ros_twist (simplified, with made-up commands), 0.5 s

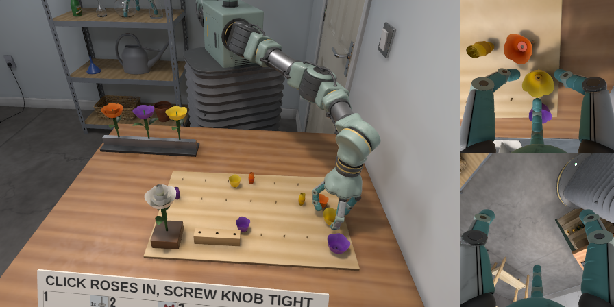R 348 -399 344, 0 0 -100, 0 100 0, 142, tips 0 -82 147, 71 41 147, -71 41 147. L 29 842 43, 5 0 -100, -100 0 -5, 65, tips 0 40 147, 35 -20 146, -35 -20 146. Base. Camera 492 1307 672, -28 -76 -58, -94 34 0

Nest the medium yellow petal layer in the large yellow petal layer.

right_twist: {linear: {x: 0.000, y: 0.000, z: 0.000}, angular: {x: 0.00, y: 0.00, z: 0.00}}
right_gripper: {position: 0.142}
right_thumb: {thumb_x: 0.000, thumb_y: 0.000, thumb_z: 0.000}
right_index: {index_x: 0.000, index_y: 0.000, index_z: 0.000}
right_middle: {middle_x: 0.000, middle_y: 0.000, middle_z: 0.000}
left_twist: {linear: {x: 0.000, y: 0.000, z: 0.000}, angular: {x: 0.00, y: 0.00, z: 0.00}}
left_gripper: {position: 0.052}
left_thumb: {thumb_x: 0.000, thumb_y: -0.016, thumb_z: 0.000}
left_index: {index_x: -0.013, index_y: 0.006, index_z: 0.000}
left_middle: {middle_x: 0.011, middle_y: 0.006, middle_z: 0.000}
cmd_vel: {linear: {x: 0.000, y: 0.000}, angular: {z: 0.000}}
